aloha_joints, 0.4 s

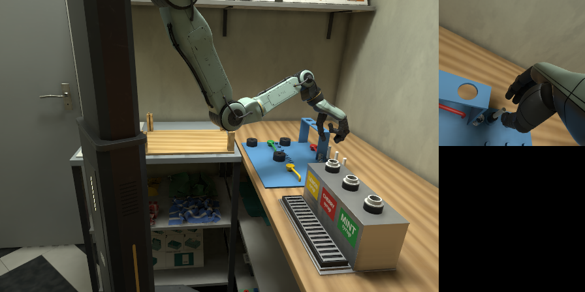R joints 2 21 90 -27 -81 41, 702 -107 129, 5 -4 -100, 69 -72 6, 29, tips 20 32 148, 30 80 150, 8 81 150, -13 48 79. Torso joints 771. Base. Camera -309 -800 533, 53 77 -37, 83 -56 3
[0.043, 0.367, 1.579, -0.468, -1.408, 0.710, 0.26, 0.020, 0.032, 0.148, 0.030, 0.080, 0.150, 0.008, 0.081, 0.150, -0.013, 0.048, 0.079, 0.771, 0.000, 0.000, 0.000]

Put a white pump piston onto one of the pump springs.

[0.045, 0.353, 1.534, -0.472, -1.354, 0.736, 0.16, 0.021, 0.042, 0.146, 0.030, 0.074, 0.149, 0.007, 0.074, 0.148, -0.013, 0.048, 0.077, 0.771, 0.000, 0.000, 0.000]
